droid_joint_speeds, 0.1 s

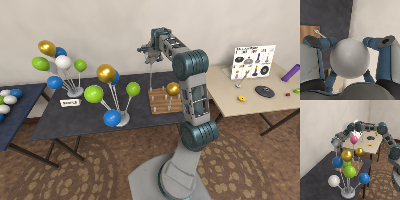R joints 51 -52 28 70 8 41 42, 776 -153 1114, 64 -9 -76, 49 -72 50, 89, tips 0 -54 157, 54 0 157, 0 54 157, -54 0 157. Torso joints 594. Base. Camera 13 136 1564, 62 -23 -75, -34 -94 0

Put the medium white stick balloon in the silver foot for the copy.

[-0.08, 0.09, -0.04, -0.12, 0.01, 0.16, -0.03, 0.54, 0.000, 0.000, 0.000, 0.000, 0.000, 0.000, 0.000, 0.000, 0.000, 0.000, 0.000, 0.000, 0.000, 0.000, 0.000, 0.00]
